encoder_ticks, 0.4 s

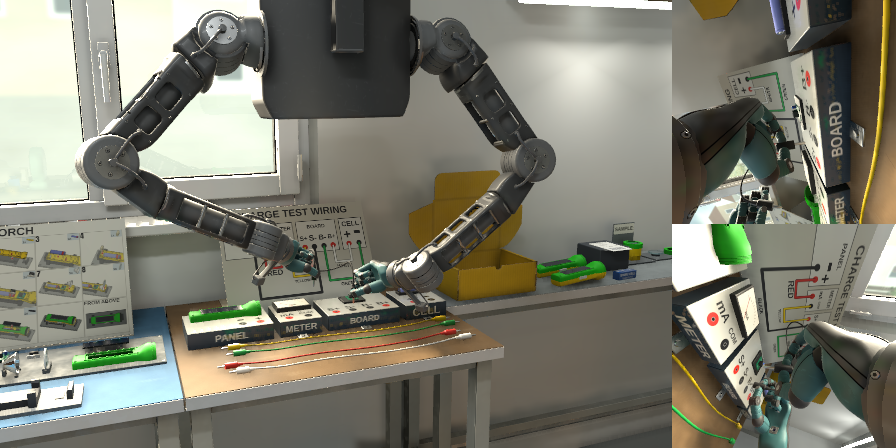R joints 22 49 -113 116 -91 27 12, -51 -26 142, -1 84 -53, -100 -3 -2, 0, tips 17 35 107, 20 57 107, 7 45 63, -10 43 56. L joints 17 40 -103 94 -72 57 -16, -65 57 88, -37 -84 -40, 93 -36 -11, 1, tips 17 -34 107, 20 -55 108, 6 -45 62, -10 -43 56. Torso joints 533. Base. Camera 1320 -423 543, -93 30 -19, 31 95 -2
2299,2605,768,3367,1015,2360,2187,0,17,35,107,20,57,107,7,45,63,-10,43,56,2241,2504,880,3115,1227,2695,1866,1,17,-34,107,20,-55,108,6,-45,62,-10,-43,56,533,0,0,2048

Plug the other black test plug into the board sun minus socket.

2294,2603,769,3364,1018,2356,2179,0,19,46,101,20,49,104,7,45,62,-10,44,55,2239,2498,880,3106,1227,2694,1864,0,18,-43,102,20,-46,103,6,-45,62,-10,-43,55,533,0,0,2048
